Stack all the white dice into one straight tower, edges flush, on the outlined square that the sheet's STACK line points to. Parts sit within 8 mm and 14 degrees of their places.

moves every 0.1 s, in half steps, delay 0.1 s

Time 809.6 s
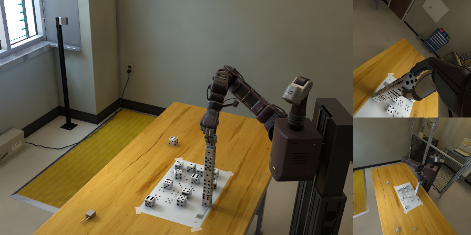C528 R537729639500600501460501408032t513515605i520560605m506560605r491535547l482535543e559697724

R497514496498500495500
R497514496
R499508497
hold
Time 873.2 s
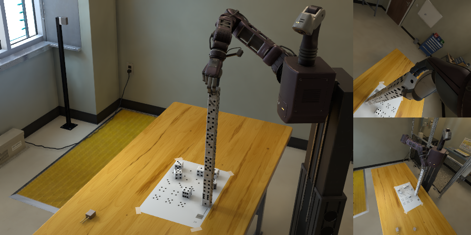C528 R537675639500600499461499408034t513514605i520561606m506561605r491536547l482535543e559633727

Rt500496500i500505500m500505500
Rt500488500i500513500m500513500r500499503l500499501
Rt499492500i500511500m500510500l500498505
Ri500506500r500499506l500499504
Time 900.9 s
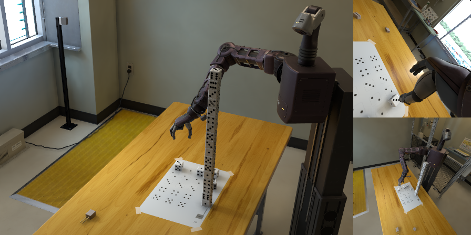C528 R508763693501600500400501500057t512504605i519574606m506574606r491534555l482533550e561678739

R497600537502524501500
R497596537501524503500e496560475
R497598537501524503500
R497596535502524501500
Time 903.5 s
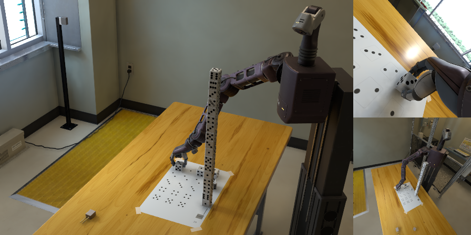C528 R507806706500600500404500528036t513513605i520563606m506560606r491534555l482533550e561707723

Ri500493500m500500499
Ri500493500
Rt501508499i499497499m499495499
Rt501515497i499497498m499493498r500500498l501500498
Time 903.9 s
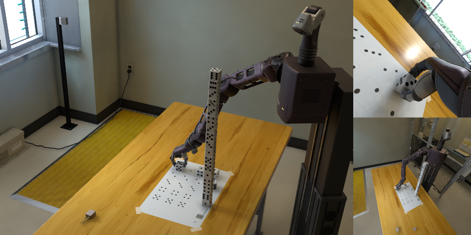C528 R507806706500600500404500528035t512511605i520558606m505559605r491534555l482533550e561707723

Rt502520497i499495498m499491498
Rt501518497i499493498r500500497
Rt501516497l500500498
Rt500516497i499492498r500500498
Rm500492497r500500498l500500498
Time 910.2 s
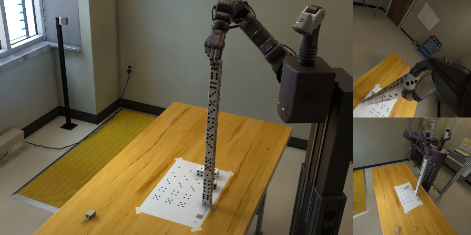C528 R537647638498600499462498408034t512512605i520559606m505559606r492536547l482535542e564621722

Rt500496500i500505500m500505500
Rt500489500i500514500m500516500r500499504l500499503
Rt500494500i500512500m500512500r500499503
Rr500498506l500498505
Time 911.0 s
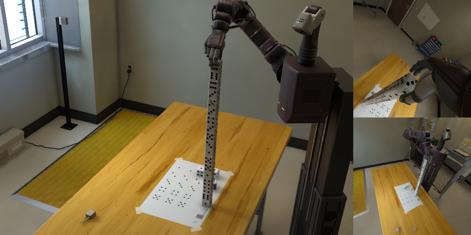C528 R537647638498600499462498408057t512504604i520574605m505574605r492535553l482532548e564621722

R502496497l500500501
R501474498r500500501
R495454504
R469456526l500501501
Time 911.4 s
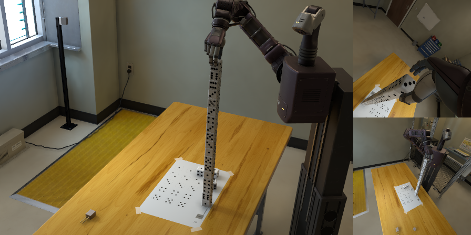C528 R536642639498600499462498408056t513505604i520574605m505574605r492534555l482532549e565620721

R442470550
R429500566e495526520
R432532568e502526529
R456564558e508530539
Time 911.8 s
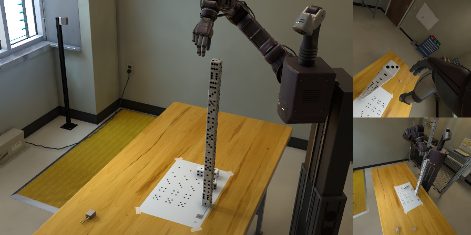C528 R522642652498600499462498408056t513505604i520574605m505574605r492534555l482533550e564625725

R483586543e512540548
R500598532
R509604528
R511606525501500498500
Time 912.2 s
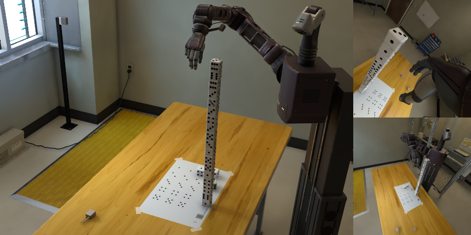C528 R521663661498600499462498408056t513505604i520574605m505574605r492534555l482533550e566635736

R511604525
R511604525
R511606525
R512604523
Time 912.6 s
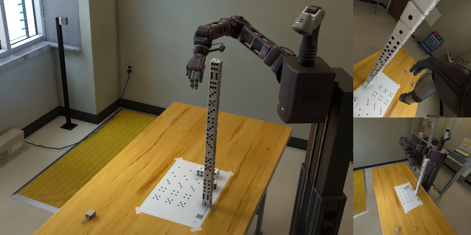C528 R523686667499600499462499408056t513505604i520574605m505574605r492534555l482533550e569647743

R513604526e519542524
R513604526e520540522
R511604525e515540518
R511604525
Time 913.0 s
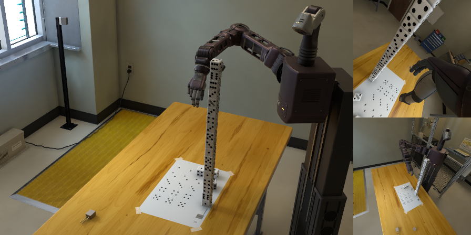C528 R525709673499600499462499408056t513505604i520574605m505574605r492534555l482533550e572656748

R511604525
R511604525503500499500
R510604526
R510606526
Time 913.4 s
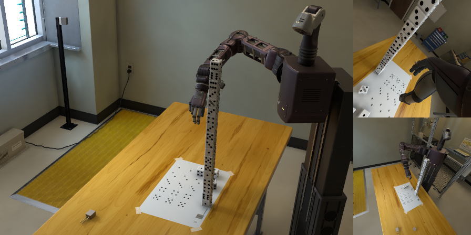C528 R527732679500600500462500407056t513505604i520574605m505574605r492534555l482533550e574665749

R511604525e497530498
R511604525
R511602525
R511604525
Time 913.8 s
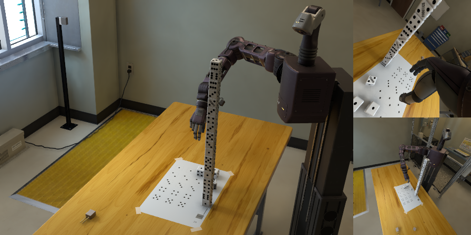C528 R530756685500600500462500407056t513505604i520574605m505574605r492534555l482533550e572673748

R510604526
R510604526
R510602526
R511606525
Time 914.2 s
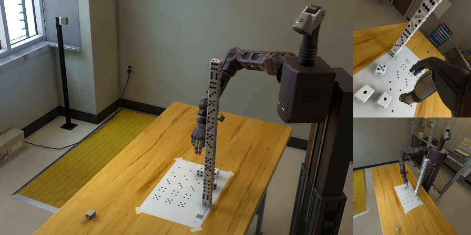C528 R532779691500600500462500408056t513505604i520574605m505574605r492534555l482533550e572688745

R510602524
R508586518500500500500
R508564511
R503532502
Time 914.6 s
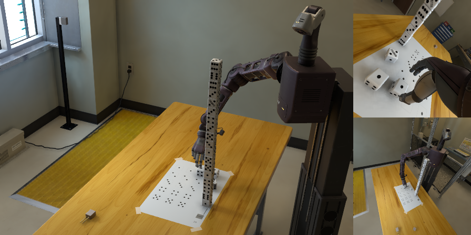C528 R534798696501600500462500408056t513505604i520574605m505574605r492534555l482533550e577704740

R501508498
hold
R500498500
hold
R501502498t500505500i500495500m500495500
R499518497
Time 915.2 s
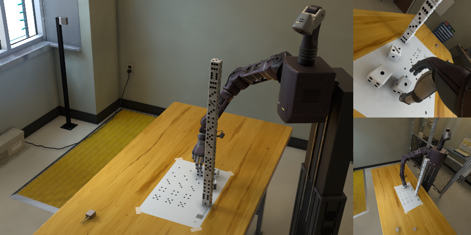C528 R534799696500600500462500408056t513505604i520574605m505574605r492534555l482533550e578705739

R498534499t500505500i500495500m500495500e496526479
R501534498t500505500i500495500m500495500e497526480
R499522497t500504500i500495500m500495500e502520485
R502512497t500504500i500495500m500495500e502510492
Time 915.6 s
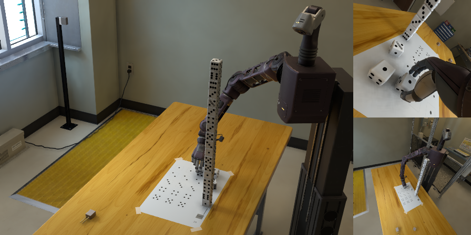C528 R533805696500600500462500408043t513511604i520567605m505567605r492534555l482533550e577710735

Rt500504500i500495500m500495500e501504498
Rt500504500i500495500m500495500
Rt500504500i500494500m500495500
Rt500502500i500498500m500499500
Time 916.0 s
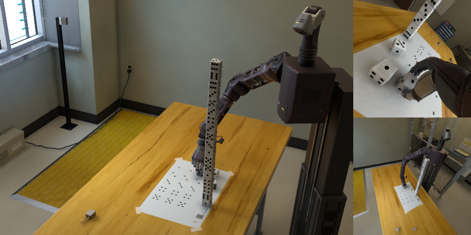C528 R533806696500600500462500408035t513514605i520562606m505562606r492534555l482533550e578711735

Rt500509499i499497499m500497499r500500499l500500499
Rt501515497i499495498m500495497r500500497l500500498
Rt501516496i499494498m500493497l501500498
R501498498t501516497i499492499m500492498l501500498
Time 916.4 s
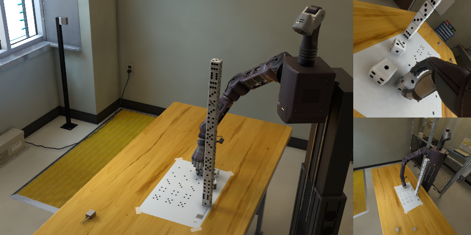C528 R533806696500600500462500408033t513516604i520561605m506561605r492534553l482533548e577711735

Ri499491499r500500498l501500498
R498498499r500500498
R498496499r500500498l500500498
hold
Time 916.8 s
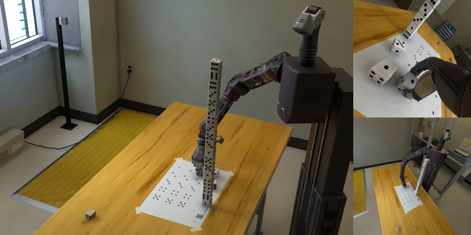C528 R533806696500600500462500408032t513516605i520561606m506561605r492534551l483533546e577711735

Rr499500498l500500498
hold
hold
R501474498r500501498l500501499
R501446498
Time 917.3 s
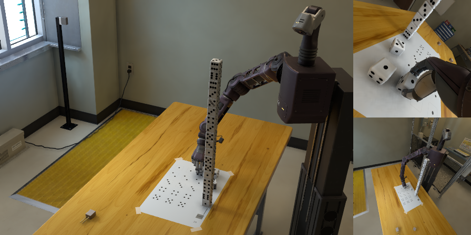C528 R533804696500600500462500408032t513515605i520561606m506561605r491534548l482533544e577709737

R497418496502498501500
R496400491
R495392484
R496396475e483416522
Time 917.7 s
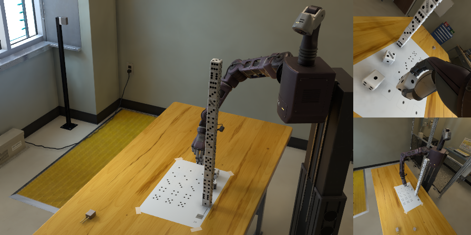C528 R532784694499600501463500407032t513516605i520561606m506561605r492535547l482534544e575692745

R493394471r500501499l500501499e484418516
R492394470499502497500
R492396470
R492394470
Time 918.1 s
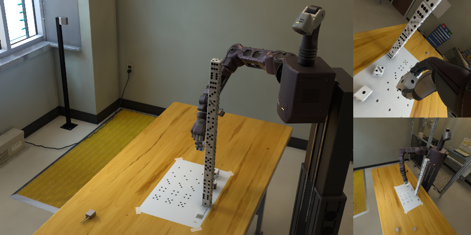C528 R530761689500600500462500408032t513516605i520561606m506561605r492536547l482535543e573676748

R493394471
R492396470500500500500e506462506
R490396469e503460504
R492396470
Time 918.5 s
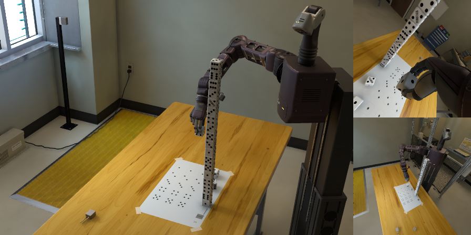C528 R528738683500600500462500408032t513516605i520561606m506561605r492536546l482535543e575667750

R492396470
R492394470
R492394470
R492396470e490458490
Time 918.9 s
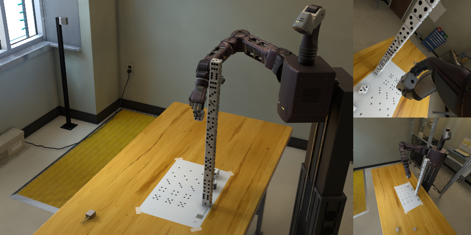C528 R526715677500600500462500408032t513516605i520561606m506561605r492536546l482535543e574660749

R492396470e489452487
R491396472
R492396470500502500500
R492396470
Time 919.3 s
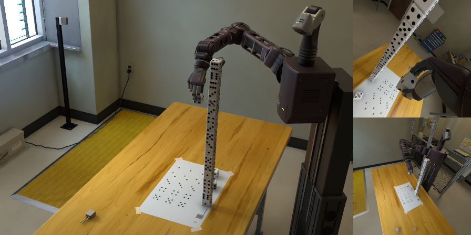C528 R524693671500600500461500408032t513516605i520561606m506561605r492536546l482535543e571650746

R492396473
R491396472e484450471
R492398470e486446467
R492396470
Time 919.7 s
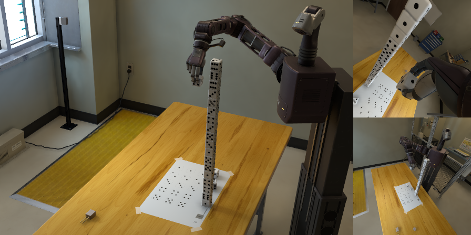C528 R522670665500600500461500408032t513516605i520561606m506561605r492536546l482535543e567640739

R493396471
R493394471
R495396468e495438451
R503402463e508428449
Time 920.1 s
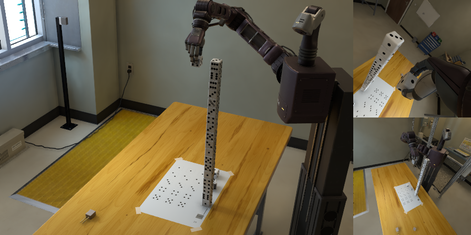C528 R520647659500600500461500408032t513516605i520561606m506561605r492536546l482535543e565628729

R523412451500502500500e518430451
R543428439e521440454
R563456432e520456468
R574486434e520470481
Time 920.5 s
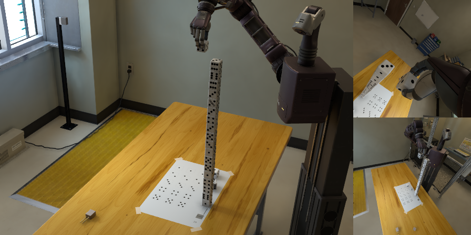C528 R528632647500600500460500408032t513516605i520561606m506561605r492536546l482535543e569615720

R561512449t502516497m499492498e516482493
R539524467
R516518484
R504506493
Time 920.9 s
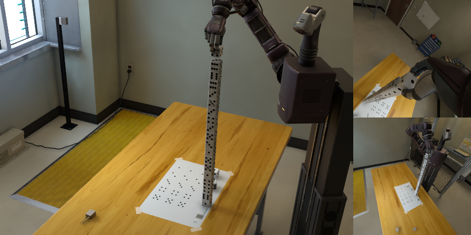C528 R537635640500600500460500408032t514515605i520561606m505561606r492536546l482535543e571612719

hold
hold
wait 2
R502500497
hold
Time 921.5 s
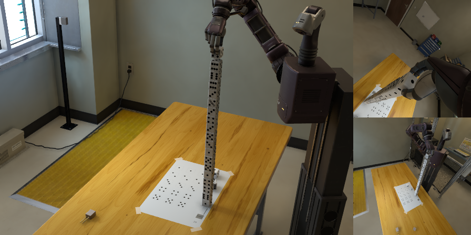C528 R537635639500600500460500408032t514515605i520561606m505561606r492536546l482535543e571612719

R502500497
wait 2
R503506495502498501500
R503512495t500516496i500492498
R500512496500498500500
R500508496
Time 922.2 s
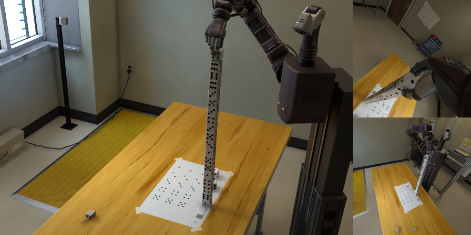C528 R537637639500600501461501408032t513515604i520560605m505561606r492536546l482535543e570613719

hold
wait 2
Rt500508499i500496499m500496499
Rt501500500i500500501m500499500
Rt500498500i500502500m500502500
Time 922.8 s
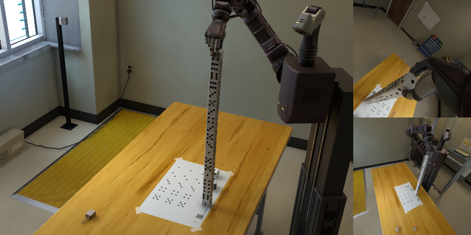C528 R537638639500600500461500408033t513515604i521561605m505561606r492536546l482535543e570613719

Rt500496500i500504500m500504500
Rt500491499i500512499m500512499r500500501l500500501
Rt500490500i499512500m500512500r500499503l501497503
Rt500494500i499508500m500508500r500498506l500499503
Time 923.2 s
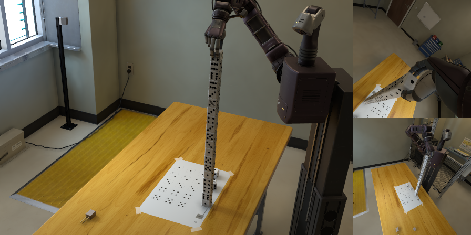C528 R537638639500600500461500408048t513508604i521569605m505569605r492536547l481535543e570613719

R501500498r500499504l501498503
Rl500500504
Rt500501500r500500502
hold
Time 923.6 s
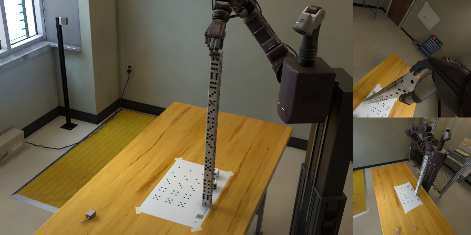C528 R537638639500600500461500408057t513504604i520574606m505574606r492534552l482533548e570613719

Rr500500502l500500502
R502486497r500500502
R502462497
R508446514499498502500
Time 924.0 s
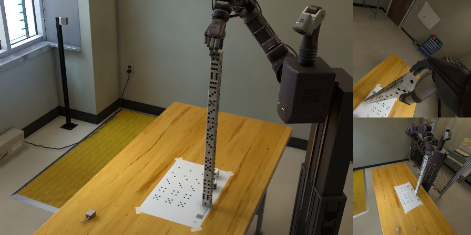C528 R537636639500600500461500408056t513505604i520574606m505574606r492534554l482533550e570612718

R516446546497496501500r500500501
R522462579497494501500e531514552
R526484597497494501500e535528568
R527512600496492500500e532548578
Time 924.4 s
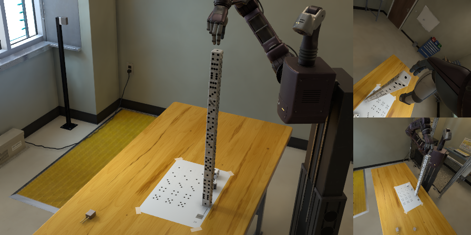C528 R540626651499600498464498407056t513505604i520574606m505574606r492534555l482533550e576616728

R525540590496492500500e528562580
R518568565496492500500e524568571
R509590537496490500500e518570558
R505604516497490501500e513568546
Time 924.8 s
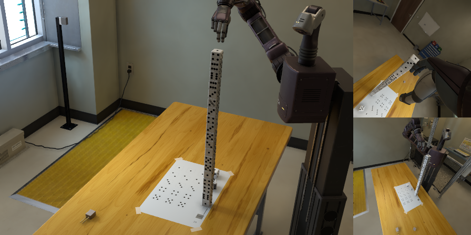C528 R545637669499600494470494405056t513505604i520574606m505574606r492534556l482533550e581630743

R503608502497492501500e509562537
R501610498496494500500e507562532
R499608497496494500500e509556525
R501608498496492500500e511552522
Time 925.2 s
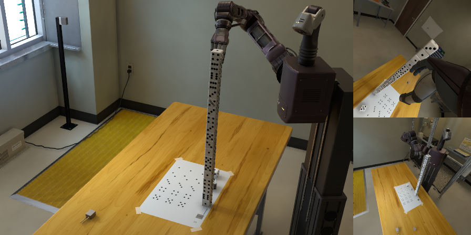C528 R545661671499600491476491403056t513505604i520574606m505574606r492534556l482533550e583643750

R501608498495492502500
R501610498496494503500
R501608498497494501500
R501610498496492500500
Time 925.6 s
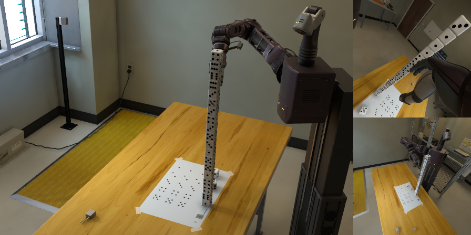C528 R545685671499599487481487403056t513505604i520574606m505574606r492534556l482533550e584654753

R501608498495492502500
R501608498496494503500e500532504
R501608498497494501500e491524500
R501608498497492501500e484528496
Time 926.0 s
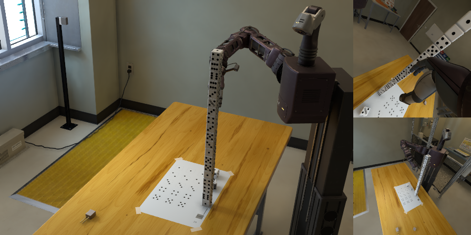C528 R545709671499599484487484402056t513505604i520574606m505574606r492534556l482533550e583661754

R501608498495492502500e481530494
R498608499495494502500
R500608500496494503500
R501608498497494501500
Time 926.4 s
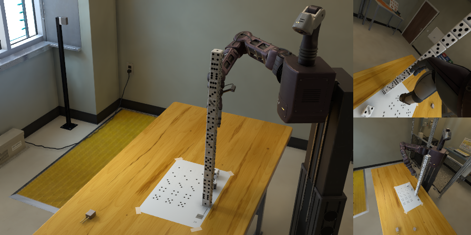C528 R545733671500598480492480402056t513505604i520574606m505574606r492534556l482533550e577669751

R501608498497494501500
R501608498496492503500
R501610498496492503500e488574477
R501608498496494503500e493574475
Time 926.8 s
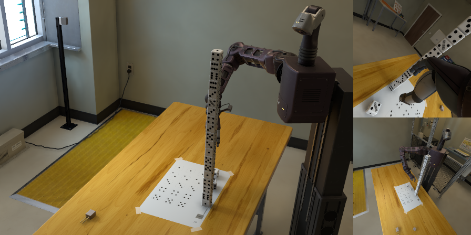C528 R545757670501597477498477403056t513505604i520574606m505574606r492534556l482533550e573683746

R501610498495494502500e499582469
R501606498496492503500
R503608499496492503500
R503598499496494503500e523588460
